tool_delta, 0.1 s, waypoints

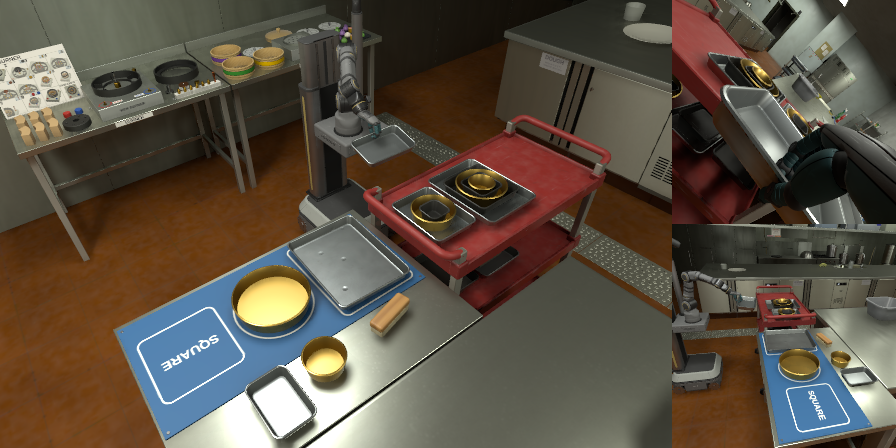R 112 1002 1663, 13 98 -17, 58 -21 -79, 0, tips 15 24 106, 17 36 97, 4 36 94. Base. Camera 1990, -3 66 75, 100 5 0

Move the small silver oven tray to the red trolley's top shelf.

R500505480500500500500t501517496i499490493m500496496 B499500500
